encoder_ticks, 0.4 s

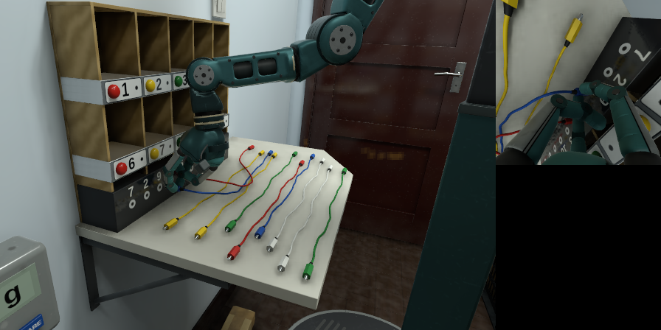R joints -50 19 62 10 -88 30, 379 340 52, 44 22 -87, 84 24 48, 20, tips 0 29 105, 10 6 149, -12 7 151. Torso joints 819. Base. Camera -150 751 353, 60 -72 -35, -76 -65 4
1480,2267,2750,2159,1049,2389,20,0,29,105,10,6,149,-12,7,151,819,0,0,2048

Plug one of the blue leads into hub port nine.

1481,2281,2697,2136,1134,2385,17,0,29,105,-10,-6,134,9,-5,136,819,0,0,2048
